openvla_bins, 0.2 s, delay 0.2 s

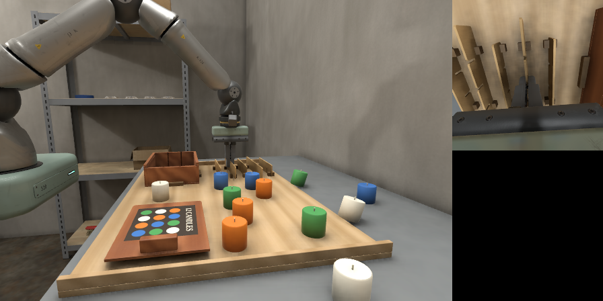R 13 42 783, 1 99 17, -99 3 -16, 2. Base. Camera 1013, -1 -99 -16

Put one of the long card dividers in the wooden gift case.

114 107 122 128 128 128 0 128 128 128
